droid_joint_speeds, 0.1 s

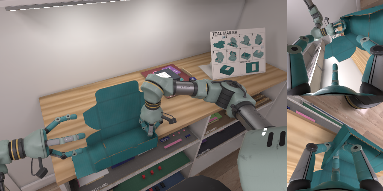R joints 83 30 -79 99 -137 120 118, 506 -129 41, 1 0 -100, 3 100 0, 1, tips 0 -10 142, 5 6 142, -5 7 141. L joints 42 27 -6 85 -106 115 98, 519 153 163, -3 -99 -14, -20 15 -97, 120, tips 0 68 146, 59 -34 147, -59 -34 147. Torso joints 256. Base. Camera 67 169 650, 68 -40 -62, -49 -87 3

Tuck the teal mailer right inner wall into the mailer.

[0.00, 0.00, 0.00, 0.00, 0.00, 0.00, 0.00, 0.90, 0.000, 0.000, 0.000, 0.000, 0.000, 0.000, 0.000, 0.000, 0.000, -0.01, 0.01, 0.01, 0.01, -0.01, -0.01, 0.03, 0.14, 0.000, 0.000, 0.000, 0.000, 0.000, 0.000, 0.000, 0.000, 0.000, 0.000, 0.000, 0.000, 0.00]
